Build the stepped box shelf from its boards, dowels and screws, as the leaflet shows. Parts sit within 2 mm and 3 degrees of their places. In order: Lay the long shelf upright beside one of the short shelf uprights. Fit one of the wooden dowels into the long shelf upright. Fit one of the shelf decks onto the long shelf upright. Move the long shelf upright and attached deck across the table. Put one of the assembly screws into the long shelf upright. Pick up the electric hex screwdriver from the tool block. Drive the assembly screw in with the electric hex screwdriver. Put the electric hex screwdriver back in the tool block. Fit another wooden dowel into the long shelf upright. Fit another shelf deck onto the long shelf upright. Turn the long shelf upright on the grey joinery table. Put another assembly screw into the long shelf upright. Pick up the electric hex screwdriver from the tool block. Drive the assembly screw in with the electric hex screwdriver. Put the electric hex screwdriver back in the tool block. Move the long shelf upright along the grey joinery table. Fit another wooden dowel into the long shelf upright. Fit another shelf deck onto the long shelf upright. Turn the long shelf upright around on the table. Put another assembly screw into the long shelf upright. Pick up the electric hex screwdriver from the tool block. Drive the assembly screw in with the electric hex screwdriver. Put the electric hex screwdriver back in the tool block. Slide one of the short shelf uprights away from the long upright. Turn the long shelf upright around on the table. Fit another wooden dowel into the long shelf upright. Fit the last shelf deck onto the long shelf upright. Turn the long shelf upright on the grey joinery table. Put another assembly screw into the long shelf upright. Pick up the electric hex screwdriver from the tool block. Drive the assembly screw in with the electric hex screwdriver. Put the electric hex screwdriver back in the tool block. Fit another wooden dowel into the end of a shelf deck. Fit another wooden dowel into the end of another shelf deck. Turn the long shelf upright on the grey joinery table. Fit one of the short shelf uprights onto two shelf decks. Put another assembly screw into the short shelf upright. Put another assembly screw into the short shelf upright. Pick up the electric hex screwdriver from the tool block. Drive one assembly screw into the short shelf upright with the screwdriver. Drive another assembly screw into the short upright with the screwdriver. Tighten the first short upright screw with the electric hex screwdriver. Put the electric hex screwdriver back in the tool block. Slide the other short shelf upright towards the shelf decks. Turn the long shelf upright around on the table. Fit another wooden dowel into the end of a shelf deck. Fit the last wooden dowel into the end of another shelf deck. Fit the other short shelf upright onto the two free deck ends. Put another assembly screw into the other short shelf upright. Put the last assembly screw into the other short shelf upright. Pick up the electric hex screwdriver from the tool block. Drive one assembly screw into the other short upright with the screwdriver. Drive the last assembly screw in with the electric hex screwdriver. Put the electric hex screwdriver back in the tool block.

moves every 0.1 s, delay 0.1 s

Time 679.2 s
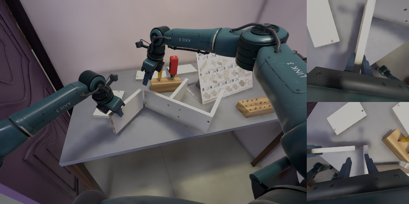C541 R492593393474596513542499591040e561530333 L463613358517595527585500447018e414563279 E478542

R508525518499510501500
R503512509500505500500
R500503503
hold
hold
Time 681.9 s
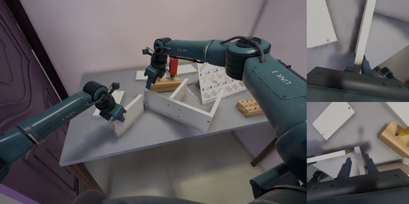C541 R495602400474595516553500585040e557537334 L463622358517594529585500447018e415567278 E478542

hold
hold
hold
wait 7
L500501500
hold
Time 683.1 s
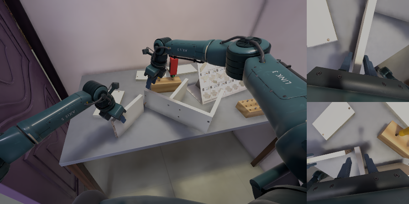C541 R495602399474595516553500585040e557537334 L463622358517594528585500448034e415567278 E478542

hold
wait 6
L499503500508500495500
L497505500517500490500
L496506500521500487500
L497505500523501486500
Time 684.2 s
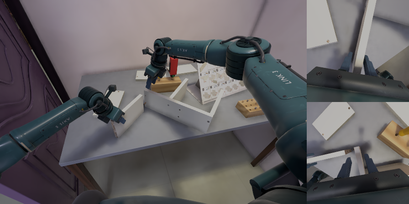C541 R495602399474595516553500585040e557537334 L462623358523589539585500448034e409571273 E478542

L497504499523501485500
L497504498523500486500
L497503498521500488500
L497503498517500490500
L498501500510500493500
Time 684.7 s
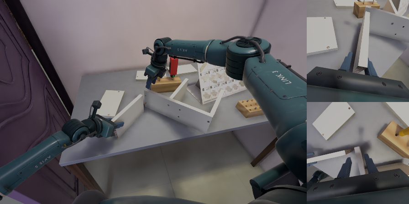C541 R495602399474595516553500585040e557537334 L461625357543558569585501447034e400585255 E478542

hold
L500500500501500500500
L500500500
hold
L500500500500500500466
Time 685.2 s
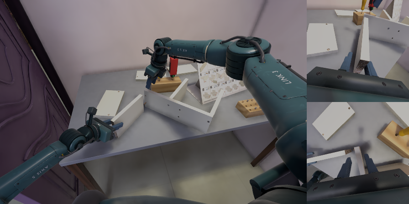C541 R495602399474595516553500585040e557537334 L460626357546548575585501447034e400587251 E478542

hold
hold
hold
hold
hold
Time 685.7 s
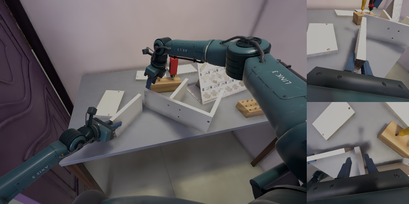C541 R495602399474595516553500585040e557537334 L460626357546548574585501447018e400587251 E478542

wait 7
R498510501 L504500501
R496521502500500501500 L509500503500501500500
R496529502 L509500505
R498532501 L506500506
R499533500
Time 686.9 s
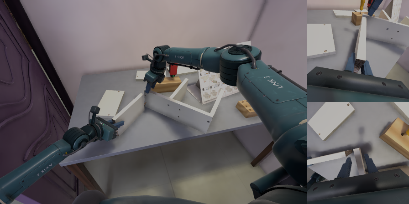C541 R493612400474595515553501585040e554541334 L463626358546548574584501446018e401587253 E478542

R500532500
R501528500
R500522500
R500512500
hold
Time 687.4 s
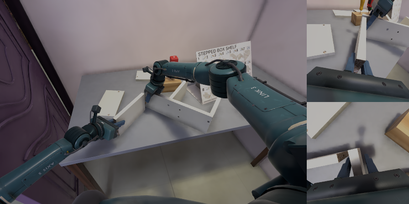C541 R493627400474595515553501585040e550551333 L464626359547548574584501446018e402587254 E478542

hold
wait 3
R500499501
hold
hold
hold
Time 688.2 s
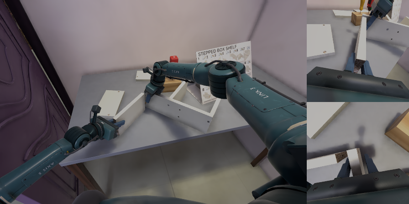C541 R494626400474595516553501585040e549551333 L464626359547548574584501446018e402587254 E478542

R500500500500500500460
hold
hold
hold
hold
R500500500500500500500
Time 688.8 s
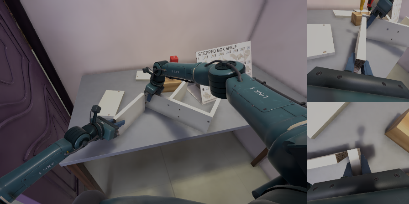C541 R494626400474595516553500585018e550551333 L464626359547548574584501446018e402587254 E478542

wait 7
L502500502
L503500504
L503500505
L503500504
L502500503
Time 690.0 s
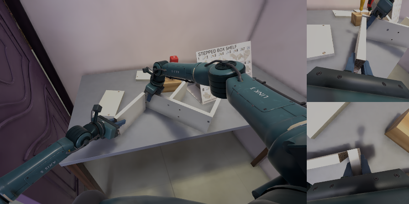C541 R493626400474595516553500585018e550551333 L464626360547549574584501446018e403587255 E478542

hold
hold
R499500498 L502501503
R498501497499499501500 L504501505
R497501496498499501500 L505501507501500499500
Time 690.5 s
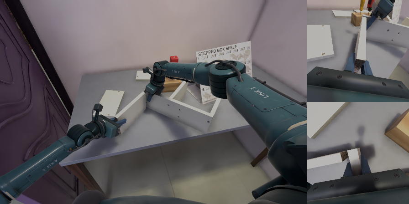C541 R494626400474595516553500585018e550551333 L465626361547548574584501446018e404587256 E478542

R496501494 L506501508
R494501493497498502500 L506501509
R493501491496497502500 L507502509
R491501489496497503500 L508502510502499499500
R491501488495496503500 L508502511
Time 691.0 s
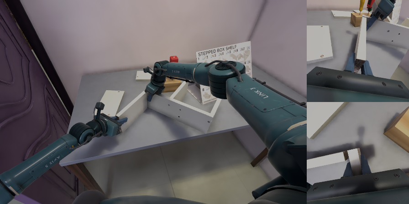C541 R494626401474595516554500584018e550551333 L466626363547548574584500446018e405586258 E478542

R490501488 L507502510
L507502509502499499500
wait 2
R488501486494496504500 L507502510
R487501485494495504500 L508502511503499498500
R486501483493495505500 L508502511
R485501481492494505500 L509503511504499498500
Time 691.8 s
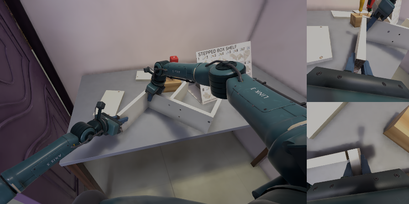C541 R495626401474595516554500584018e550551333 L467626364548548574584500445018e405585259 E478542

R483501480491494506500 L509503512
R483501479 L509503512504499498500
R482501478491494506500
L509503511
hold
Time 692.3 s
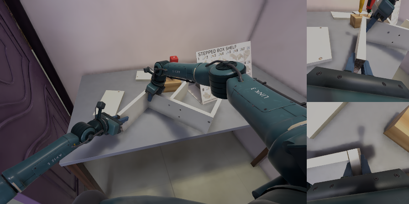C541 R495626401474595516554501584018e550551333 L467626365548547574584500445018e406585260 E478542

hold
R485501483493495505500 L507503508502499499500
R487501487495496504500 L505503506501498500500
R490501491496497503500 L503502503500498501500
R493501495498498501500 L501502500499499501500
R496501499500499500500 L499502498498499502500
R500501503502500499500 L499502497497500502500
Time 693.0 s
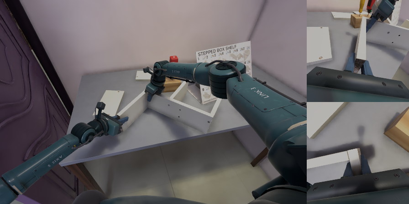C541 R494626401474595516553500585018e550551333 L467625364547547575584501446018e406587258 E478542

R501501504502501499500 L498503497497500502500
hold
hold
hold
R501501502501501499500 L500502499
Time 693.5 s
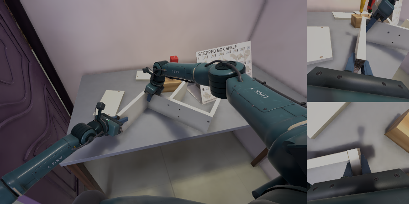C541 R493626401474595516553500585018e550551333 L467625364547547575585501447018e406587258 E478542

R500500500500500500522 L501501501498501501516
hold
hold
hold
L501501500
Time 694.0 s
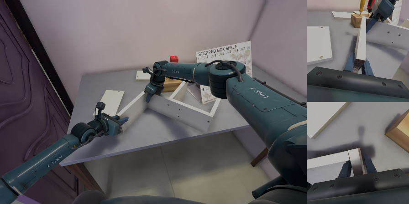C541 R493626400473595516553500585036e550551333 L467625364547547575584501447020e406587258 E478542

hold
L500500500
hold
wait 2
R500498500 L500497500
R500486500 L498485497
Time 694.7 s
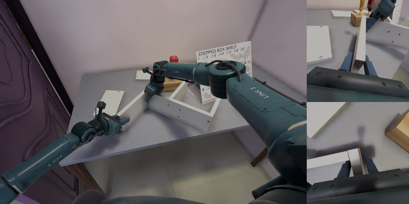C541 R493626400474595516553500585040e550551333 L467626364547549574584501446034e406586259 E478542

R500471500 L496469494
R500456499 L494455491e482489495
R500450499 L493449489e480485496
R501456500 L494455490e483485497
R500468500499500500500 L496467493
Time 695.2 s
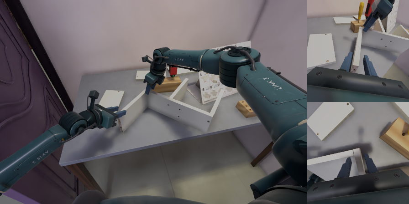C541 R494609400474595517553500585040e555541334 L465608361547549574584501446034e399582256 E478542

R500484500 L498483497500500500500
hold
R500500500
hold
L500500500
hold
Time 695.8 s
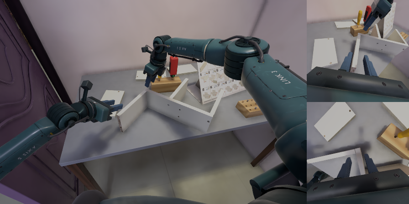C541 R494600400474595516553500585040e556537334 L464599359547549574584501446034e396579256 E478542

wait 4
B499497500
B497493499
B494487498
B491482498
B489477498
B488473497
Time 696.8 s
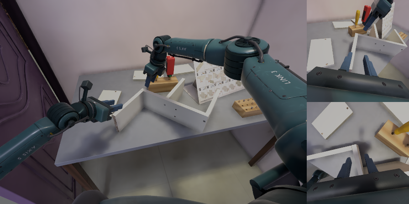C541 R494600400474595516553500585040e557537334 L464599359547548574584501446034e398579256 E478542

B486469496
B485466496
B484465496
B483464496
B483464496
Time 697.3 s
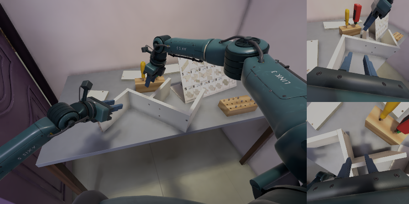C541 R494600400474595516553500585040e558537334 L464599359547549574584501446034e399579256 E478542

B484465496
B485467496
B486469497
B487472497
B489476497
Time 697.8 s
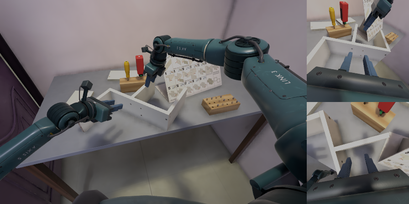C541 R494600400474595516553500585040e556537334 L463599359547549574584501446034e396579256 E478542

B492481498
B494486499
B496492499
B498496499
R499500500 B501497499
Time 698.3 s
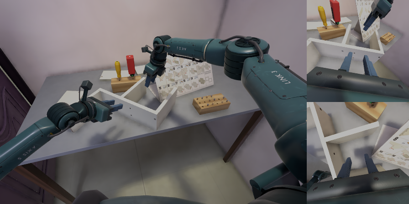C541 R494600400474595516553501585040e556537334 L463599359547549574584501446034e397579256 E478542

B502493499
B503487499
B504481498
B505477498
B505473497
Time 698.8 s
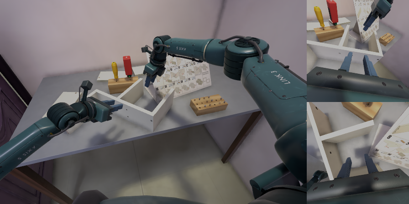C541 R494600400474595516553500585040e557537335 L464599359547548574584501446034e398579257 E478542

B506470497
B507467496
B507465496
B507464496
B508463496
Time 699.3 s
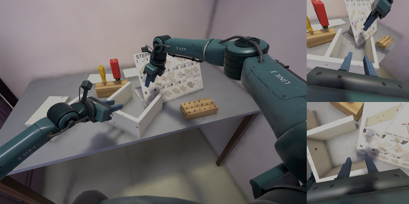C541 R494601400474595516553500585040e556537334 L464599359547549574584501446034e397579256 E478542

B508463496
B508464496
B507466496
B506469497
B506472497
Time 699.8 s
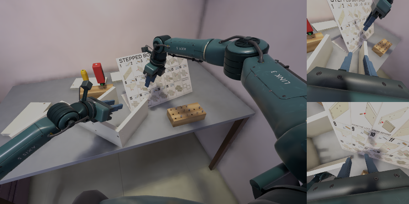C541 R494600400474595516553500585040e556537334 L463599359547549574584501446034e396579256 E478542

B505475497
B504479498
B503484498
B503490499
B502495499
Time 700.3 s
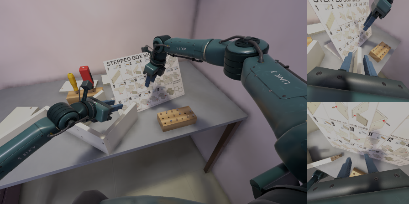C541 R493600400474595516553501585040e556537334 L463599359547549574584501446034e396579256 E478542

hold
hold
hold
hold
hold
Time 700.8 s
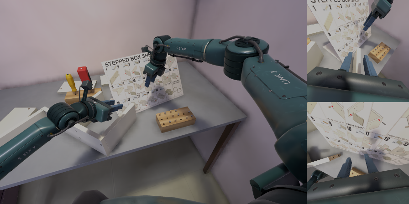C541 R494600400474595516553500585040e556537334 L464599359547549574584501446034e396579256 E478542

L488505499493496499506
L476511498486491498500
L467514499480486496500
L465514500476483495500
L465511501476481496500
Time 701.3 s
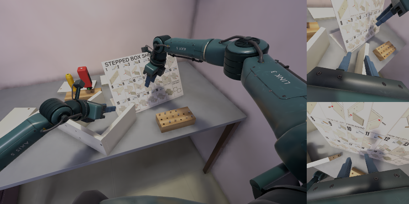C541 R494600400474595516553500585040e556537334 L453603358538563568591486462040e395578256 E478542

L469509501476479497500
L472506501477478497500
L475503501478477497500
L476501500479476497500
L477499500479475497500
